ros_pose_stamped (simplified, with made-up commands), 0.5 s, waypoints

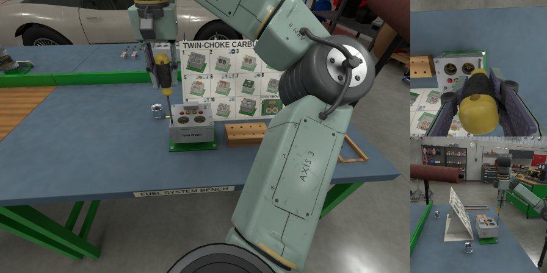R 618 204 1126, 0 -1 -100, -25 97 -1, 30. Base. Head 13 45. Camera 236 18 1333, 69 15 -70, 22 -98 0
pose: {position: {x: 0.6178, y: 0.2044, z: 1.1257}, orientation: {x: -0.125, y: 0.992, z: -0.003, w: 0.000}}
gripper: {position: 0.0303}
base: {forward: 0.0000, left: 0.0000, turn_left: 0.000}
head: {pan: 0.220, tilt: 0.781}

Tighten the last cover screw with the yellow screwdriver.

pose: {position: {x: 0.6175, y: 0.2075, z: 1.1265}, orientation: {x: -0.646, y: 0.764, z: -0.002, w: 0.001}}
gripper: {position: 0.0224}
